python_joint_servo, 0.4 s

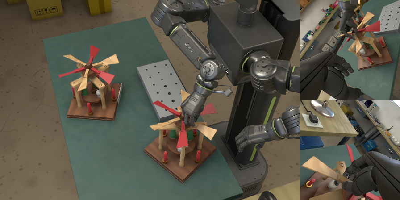R joints 116 -17 -94 93 76 -74 89, 353 247 219, 0 0 -100, 89 45 0, 6, tips 12 29 104, 21 47 105, 6 49 105, -8 35 47, -18 35 43. L joints 72 137 -60 128 136 -67 -44, 236 423 262, 0 0 -100, -82 58 0, 36, tips 12 -15 104, 18 -63 105, 3 -64 105, -10 -64 102, -23 -66 92. Torso joints 664. Base. Camera 739 935 1233, -21 -62 -75, -94 33 -1
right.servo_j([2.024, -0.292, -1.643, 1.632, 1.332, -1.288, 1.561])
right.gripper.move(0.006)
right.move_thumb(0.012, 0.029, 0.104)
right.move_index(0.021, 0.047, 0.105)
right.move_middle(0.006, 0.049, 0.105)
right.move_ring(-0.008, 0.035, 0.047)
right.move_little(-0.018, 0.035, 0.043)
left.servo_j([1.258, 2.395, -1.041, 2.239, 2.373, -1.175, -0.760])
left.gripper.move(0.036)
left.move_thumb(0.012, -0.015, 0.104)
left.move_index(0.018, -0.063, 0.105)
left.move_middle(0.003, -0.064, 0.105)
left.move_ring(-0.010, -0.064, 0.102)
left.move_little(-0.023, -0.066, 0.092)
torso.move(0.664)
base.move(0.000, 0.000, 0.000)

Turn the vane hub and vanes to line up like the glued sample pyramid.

right.servo_j([2.029, -0.305, -1.642, 1.618, 1.339, -1.311, 1.595])
right.gripper.move(0.000)
right.move_thumb(0.016, 0.047, 0.097)
right.move_index(0.018, 0.038, 0.102)
right.move_middle(0.005, 0.040, 0.101)
left.move_ring(-0.010, -0.065, 0.102)
